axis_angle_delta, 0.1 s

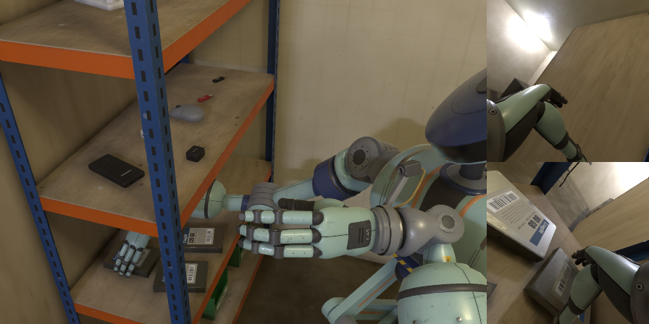R 555 -613 22, 23 -25 -94, 68 73 -3, 96, tips 16 -20 120, 23 125 114, 4 122 122, -14 123 115. L 468 16 637, 59 -79 -16, -77 -49 -41, 96, tips 15 12 123, 21 -106 124, 4 -106 125, -13 -107 122. Camera 706 427 1037, -36 -74 -56, -90 44 -1

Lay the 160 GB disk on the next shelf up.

right position: 0.0 -0.1 -0.4; rotation: -0.94 0.28 -0.21 0.1; thumb: 0.0 -0.1 0.0; index: 0.0 0.2 -0.1; middle: -0.1 0.1 0.0; ring: 0.0 0.0 0.0
left position: 0.0 0.0 0.0
